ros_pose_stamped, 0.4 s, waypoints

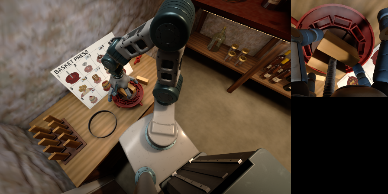R 389 46 109, 1 -2 -100, 99 14 0, 90, tips 0 -53 157, 97 0 156, 0 55 157, -98 0 156. Base. Camera -5 130 738, 40 -25 -88, -52 -85 0
pose: {position: {x: 0.3890, y: 0.0460, z: 0.1095}, orientation: {x: 0.657, y: 0.754, z: -0.005, w: 0.009}}
gripper: {position: 0.0897}
thumb: {thumb_x: 0.0000, thumb_y: -0.0532, thumb_z: 0.1571}
index: {index_x: 0.0972, index_y: 0.0000, index_z: 0.1557}
middle: {middle_x: 0.0000, middle_y: 0.0555, middle_z: 0.1572}
ring: {ring_x: -0.0975, ring_y: 0.0000, ring_z: 0.1556}
base: {forward: 0.0000, left: 0.0000, turn_left: 0.000}

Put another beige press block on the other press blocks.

pose: {position: {x: 0.3895, y: 0.0453, z: 0.1219}, orientation: {x: 0.656, y: 0.754, z: -0.005, w: 0.009}}
gripper: {position: 0.0894}
thumb: {thumb_x: 0.0000, thumb_y: -0.0545, thumb_z: 0.1571}
index: {index_x: 0.1146, index_y: 0.0000, index_z: 0.1455}
middle: {middle_x: 0.0000, middle_y: 0.0553, middle_z: 0.1572}
ring: {ring_x: -0.1148, ring_y: 0.0000, ring_z: 0.1454}
